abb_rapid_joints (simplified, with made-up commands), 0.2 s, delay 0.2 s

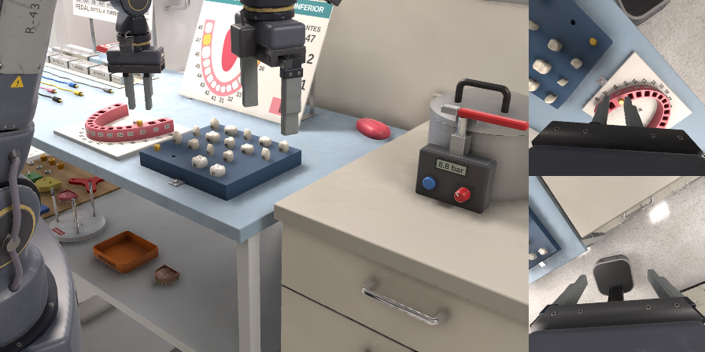R joints -27 20 -10 93 -16 74 30, 443 -139 253, 0 1 -100, -12 -99 -1, 110. L joints 41 33 24 85 -37 62 -130, 477 433 99, 0 0 -100, -81 59 0, 26. Torso joints 515. Base. Camera 35 -781 511, 48 77 -42, 85 -53 -1
T_ROB_R: MoveAbsJ [-27.3,20.3,-9.8,92.8,-16.1,73.8,30.4], v10, fine, tool0;
T_ROB_R: g_MoveTo 110.0;
T_ROB_L: MoveAbsJ [40.8,33.2,24.3,84.7,-36.8,61.9,-129.9], v10, fine, tool0;
T_ROB_L: g_MoveTo 25.5;
Set_torso [514.5];
Set_base [0.0,0.0,0.0];

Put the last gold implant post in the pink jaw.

T_ROB_L: MoveAbsJ [32.0,30.0,15.4,89.2,-31.8,58.6,-84.1], v200, fine, tool0;
